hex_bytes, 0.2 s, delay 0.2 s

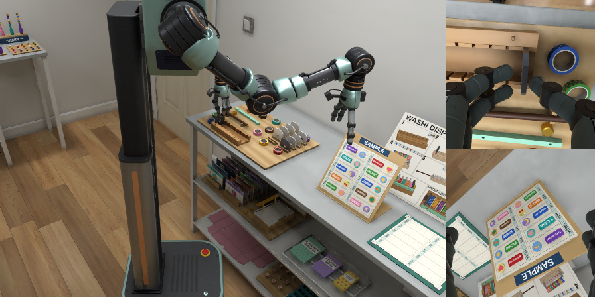R 425 637 1126, 0 100 0, -5 0 100, 126, tips 0 -75 146, 12 74 147, -12 74 147. L 22 854 1621, 2 100 -2, -62 2 78, 16, tips 0 17 146, 12 -16 147, -12 -16 146. Base. Camera 943, 2 55 84, 100 -4 0

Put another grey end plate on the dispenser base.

8008008008008008000008008008008008008008008008007935BB7DC7F77FB547DBD800800800800800800800800800800800800
